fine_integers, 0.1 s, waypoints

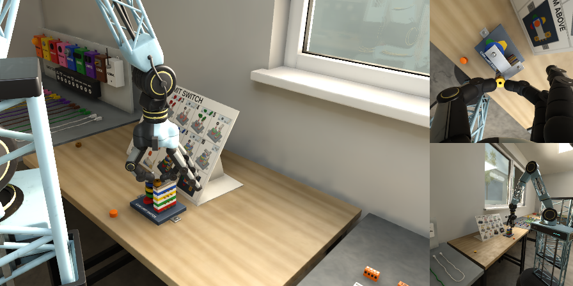R 227 -378 117, 1 0 -100, -30 -95 0, 12, tips 0 -21 158, 30 99 175, 0 15 160, -30 103 173. Camera -610 -166 636, 83 -37 -43, -39 -92 3
22670,-37790,11739,31040,-4766,126,1249,0,-2070,15831,3034,9932,17485,0,1509,15998,-3034,10322,17327

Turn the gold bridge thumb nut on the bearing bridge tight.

22613,-37528,11739,27633,-14896,67,0,0,-1359,15359,3034,9912,17497,0,301,15339,-3034,10875,16998
